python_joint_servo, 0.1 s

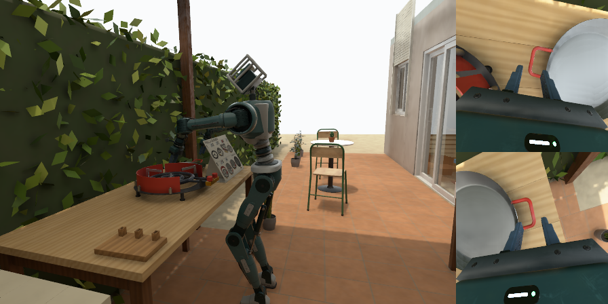R joints 71 63 -84 93 -116 60 43, 550 -369 113, 41 -4 -91, -11 -99 -1, 38. L joints 84 15 -101 76 -116 64 64, 593 36 113, 42 -4 -91, -10 -99 -1, 38. Torso joints 435. Base. Camera -362 1671 471, 31 -94 -16, -95 -31 -3
right.servo_j([1.242, 1.097, -1.472, 1.630, -2.019, 1.051, 0.757])
right.gripper.move(0.038)
left.servo_j([1.468, 0.266, -1.770, 1.334, -2.019, 1.116, 1.119])
left.gripper.move(0.038)
torso.move(0.435)
base.move(0.000, 0.000, 0.000)

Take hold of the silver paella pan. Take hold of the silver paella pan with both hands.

right.servo_j([1.200, 1.044, -1.483, 1.537, -2.045, 0.984, 0.732])
right.gripper.move(0.034)
left.servo_j([1.411, 0.226, -1.778, 1.220, -2.033, 1.050, 1.073])
left.gripper.move(0.034)
